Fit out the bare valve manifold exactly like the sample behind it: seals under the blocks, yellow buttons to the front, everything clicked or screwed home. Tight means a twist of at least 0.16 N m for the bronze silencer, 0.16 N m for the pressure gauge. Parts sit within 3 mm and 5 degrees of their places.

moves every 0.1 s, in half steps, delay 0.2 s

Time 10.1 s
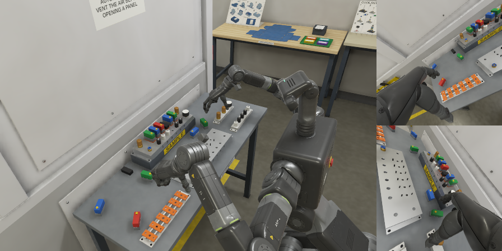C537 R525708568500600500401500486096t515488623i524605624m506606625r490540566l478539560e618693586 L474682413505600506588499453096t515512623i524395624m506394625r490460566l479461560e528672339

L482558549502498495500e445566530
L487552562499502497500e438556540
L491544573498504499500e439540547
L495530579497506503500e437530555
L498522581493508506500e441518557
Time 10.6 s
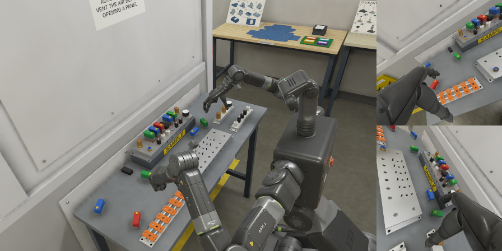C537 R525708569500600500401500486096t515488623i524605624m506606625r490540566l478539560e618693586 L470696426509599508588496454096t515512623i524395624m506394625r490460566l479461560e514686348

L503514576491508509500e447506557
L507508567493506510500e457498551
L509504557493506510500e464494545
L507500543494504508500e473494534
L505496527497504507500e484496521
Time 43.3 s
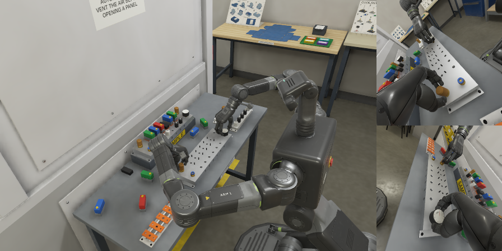C537 R534728545500600500409501459033t515523625i524571626m506571626r490542556l478542551e627679587 L477727483500600499458499409027t515475624i524433625m506432626r490458556l478458551e488686389

R501498498501586503500 L503496499502414501500i499499500r500500503l501502506
R501498498502588501500t502513498i499491499m500493498 L503496499502412501500r500500502e509474480
R501498498500590500500t502515497i499490498m500492497 L503498499500410500500r500500502
R501498498500596500500t502514497i499491498 L504498502500406500500e494510513
R501498498500600500500t502511498i499493498m500494498 L502498501500400500500r500500502l500500501e486528535
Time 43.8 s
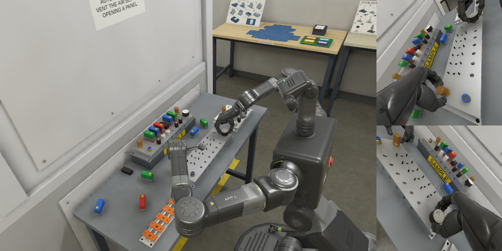C537 R534728545500600500406500533033t515523624i524571626m506571626r490543556l478542551e620676586 L477727483500600500532500405028t515475624i523432625m506432626r490460563l479461558e490681381

R501498498502606501500t502508499i499494499m500495499 L502498501500394500500r500500502
R501498498503612499500t502507499m500496499e380470460 L502496501502388501500
R502498496501612498500i499495499e388438447 L502498501499390502500t500495500i500504500m500505500
R501498498501606498500r500499501e407418440 L502498501499400502500
R501498498503582499500t501504499i499497499m500498499 L503496499497428501500i500504500m500505500
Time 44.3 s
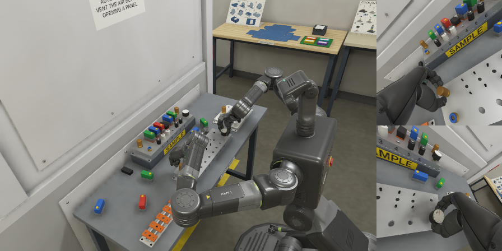C537 R534728545499600499470500595034t515523625i524571626m506571625r490543556l478542551e594669579 L477727483500600501595500467027t515474624i523432625m506433626r490460565l478461559e486684396

R501496498503546499500t500501500i500500501m500499500r500500499e464454464 L503496497498464499500t501500500i500499500m500501500
R503498499501494498500t500499500i500501500m500501500r500501499e501452483 L501498498t502489497i500504499m500506497r500500499l501500499
R503496499500444500500t500498500i500502500m500502500e541460508 L503498499498502499500t503478493i499509497m499510495r500500497l501500497
R503498499500406500500t501498500m500502500 L503498499499520502500t502482494i499508497m499508496
R503498499500388500500t500497500i500503500m500503500 L502498501500548500500t501481494i499507498r500500497
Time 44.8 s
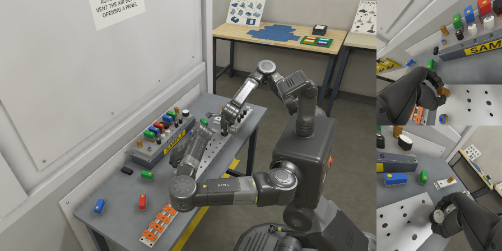C537 R534728545499600500490500599037t515521625i524573626m506573626r490543556l478542551e589656572 L477727483500600500600500498018t515470624i524436625m506438624r490460564l479461558e485683405

R504498500501384498500t500497500i500503500m500503500 L500498500500578500500t501481493i499508497m500507497r500500497l500500498
R503498499502382501500m500501500r500499502l500499501 L501498498500602500500t501480493i499510497m500508497l500500498e516504406
R502498501502388501500t500499500r500498506l501498505 L501498498500608500500t502478492m500509496r500500497l500499498
R501498503500396500500r500498504l500499504 L501498498500602500500t502476491i498512497m500511496r500500497l500499498e519498430
R503498503500404500500i500499500r500497504l500499503 L501498498501596498500t502473489i498513496m500512495l500499498
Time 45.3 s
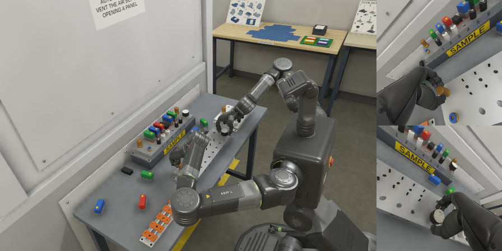C537 R534728544500600501412500547043t515518625i524576626m506576626r490542558l478540553e615662583 L477727483500600499577500437016t515469624i524436625m505438624r491460560l479460555e488684388

R502498501499414502500t500501500r500498504l500500502 L503498499503588499500r500499498l500499498
R502498501499420502500 L503498499503580499500t502473489i498515495m500514494l500499498e505504489
R502498501498424499500l501500502 L503498499500576500500t502475490i498514495m500513495
R501498503498424499500r500500502 L503498499500578500500t502476491i498513496m500512495r499499499
R500498500499422502500l500500502e489540506 L503498499500580500500t502478492i497512496e490510526
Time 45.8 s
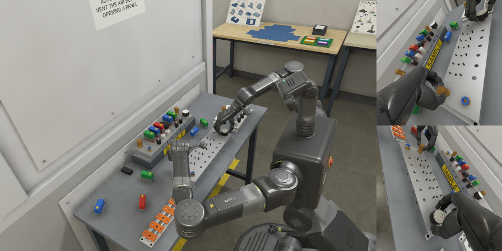C537 R534728545500600501404501473042t515518625i524575626m506575626r490539564l478540557e627668585 L477727483500600500513500401016t515468624i524437625m506438625r491459557l478459552e490685382

R500496500499420502500r500501501e476558509 L503498499500580500500t502480493i497511497m500510496r499499499
R502498501500408500500r500501501e451568506 L503498499499592502500t501481494i498510497r500498499
R502498501501392498500 L503498499500608500500t501482494m500509497
R501500498500384500500l501499501 L503498499500616500500t501483495i499510497e481506604
R499498497500382500500t500502500i500496500m500498500 L501498498500616500500t502483495i499508497m500508497
